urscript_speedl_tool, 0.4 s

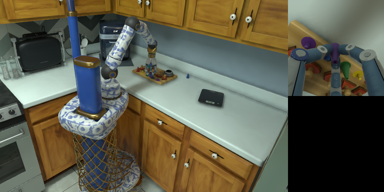R 85 715 1618, -1 100 -1, -82 0 57, 14, tips 0 -16 146, 11 6 146, -14 8 146. Base. Camera 795, 2 50 87, 100 -4 0

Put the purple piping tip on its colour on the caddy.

speedl(in_tool([-0.066, -0.101, 0.001, -0.02, 0.02, 0.00]), a=5)
rq_move(255)
set_thumb([0.000, 0.000, 0.000])
set_index([0.000, 0.000, 0.000])
set_middle([0.000, 0.000, 0.000])
set_base([0.000, 0.000, 0.000])
